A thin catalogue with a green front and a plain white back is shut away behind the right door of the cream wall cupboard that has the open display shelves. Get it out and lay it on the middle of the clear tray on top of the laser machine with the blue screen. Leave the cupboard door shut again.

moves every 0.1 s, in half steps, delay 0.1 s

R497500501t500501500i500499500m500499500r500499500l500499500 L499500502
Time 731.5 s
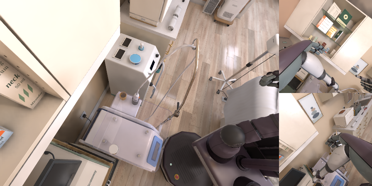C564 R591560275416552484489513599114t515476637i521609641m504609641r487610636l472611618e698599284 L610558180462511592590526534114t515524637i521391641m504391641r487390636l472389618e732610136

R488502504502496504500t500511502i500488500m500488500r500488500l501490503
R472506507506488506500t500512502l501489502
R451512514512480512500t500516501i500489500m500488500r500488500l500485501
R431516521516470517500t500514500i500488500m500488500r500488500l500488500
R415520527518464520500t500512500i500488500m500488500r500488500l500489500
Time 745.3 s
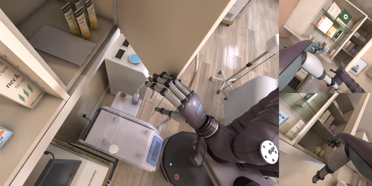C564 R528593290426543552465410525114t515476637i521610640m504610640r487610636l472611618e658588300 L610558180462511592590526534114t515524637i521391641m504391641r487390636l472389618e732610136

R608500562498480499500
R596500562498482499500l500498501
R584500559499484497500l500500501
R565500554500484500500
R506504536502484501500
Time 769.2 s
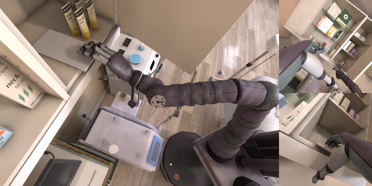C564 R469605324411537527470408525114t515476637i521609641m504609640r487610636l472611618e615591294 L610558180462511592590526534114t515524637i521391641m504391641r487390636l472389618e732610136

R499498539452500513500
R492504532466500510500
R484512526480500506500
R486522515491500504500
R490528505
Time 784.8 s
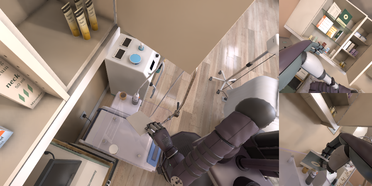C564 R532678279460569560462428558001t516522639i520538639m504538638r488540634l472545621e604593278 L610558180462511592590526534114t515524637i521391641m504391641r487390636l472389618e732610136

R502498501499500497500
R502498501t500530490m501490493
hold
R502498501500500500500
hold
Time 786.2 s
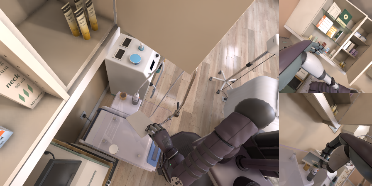C564 R533682277461572558460431560005t516520639i521539640m504539638r488539634l472545621e603593278 L610558180462511592590526534114t515524637i521391641m504391641r487390636l472389618e732610136

R520568472481500488500t500492499i501516500m499518501r498518502l500517500
R518574478479500485500t500480500i501530501m499531503r499528502l499528500
R514576485476500483500t499468498i501538501m500533502r498538502l500534500
R509576489474500481500t500459495i499537501m500537501r500538501l501535500
R505570496474500484500t502465492i499539500m500537500r501539500l500534498
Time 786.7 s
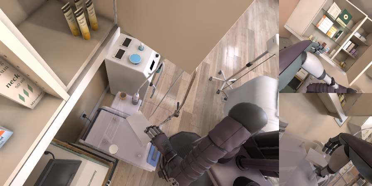C564 R536697272469583547454444569082t515483638i522581641m504580641r486583637l472587622e599596275 L610558180462511592590526534114t515524637i521391641m504391641r487390636l472389618e732610136

R502562501476500485500t501483495i499528500m500528500r501526499l500524497
R501548503481500488500t499501501m501516499r501515499
R501534503485500491500t498507503l500503498
R505520496t499508504
R509516494t500506503m500501500
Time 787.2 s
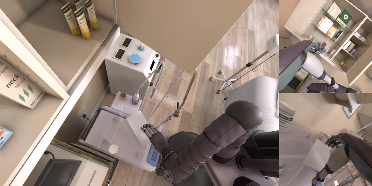C564 R537706271476591534450458576114t515472636i521609641m504609640r488610636l472608620e598596278 L610558180462511592590526534114t515524637i521391641m504391641r487390636l472389618e732610136

R515510483t500506502
R520498475
R515464479511500505500
R507424485516498508500t499496499
R498388496519500512500t500496499
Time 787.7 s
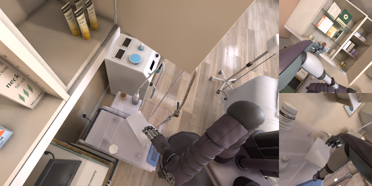C564 R539702267476590536450457575114t515478638i521609641m504610640r488610636l472607620e600595277 L610558180462511592590526534114t515524637i521391641m504391641r487390636l472389618e732610136

R497374501518500513500
R495372504518500513500
R493378503519500512500
R496410502514500508500
R499450502
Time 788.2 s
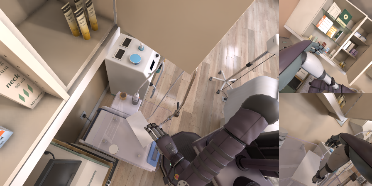C564 R538677268469583546454444569114t515476637i521609641m504610640r488610636l472607620e611590281 L610558180462511592590526534114t515524637i521391641m504391641r487390636l472389618e732610136

hold
hold
hold
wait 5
R503458507505496503500
R505414510507492507500
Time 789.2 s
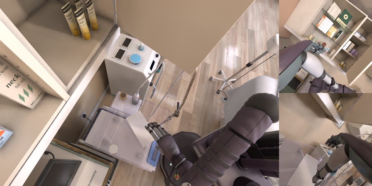C564 R538675268468582548454443568114t515476637i521609641m504610640r488610636l472607620e612590282 L610558180462511592590526534114t515524637i521391641m504391641r487390636l472389618e732610136

R509376512513490510500
R510362514512488512500
R510360514514488511500
R509360515514488511500
R513362517514488511500
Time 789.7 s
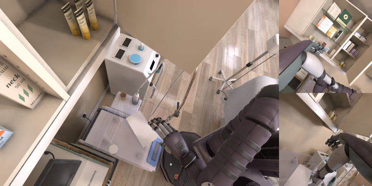C564 R538651270459576551453435560114t515476637i521609641m504610640r488610636l472607620e627586292 L610558180462511592590526534114t515524637i521391641m504391641r487390636l472389618e732610136

R516362519513488513500
R524364522513486513500
R533366527512486512500
R540370534512486512500
R549374539510484511500
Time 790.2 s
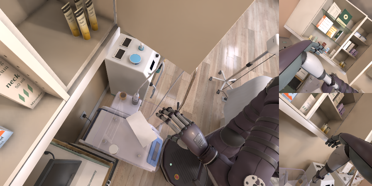C564 R542623274449568553454426549114t515476637i521609641m504610640r488610636l472607620e643588302 L610558180462511592590526534114t515524637i521391641m504391641r487390636l472389618e732610136

R559380546510484511500
R567384548510482511500
R575390553510482511500
R580396557508482510500
R585402560506482509500
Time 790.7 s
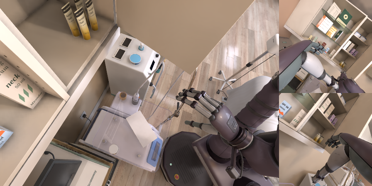C564 R554599283438560551454420539114t515476637i521609641m504610640r488610636l472607620e663596316 L610558180462511592590526534114t515524637i521391641m504391641r487390636l472389618e732610136

R586404562506482509500
R588412571506480509500e572584570
R588420578505480508500e563592574
R586436593504478505500
R584450604502476504500
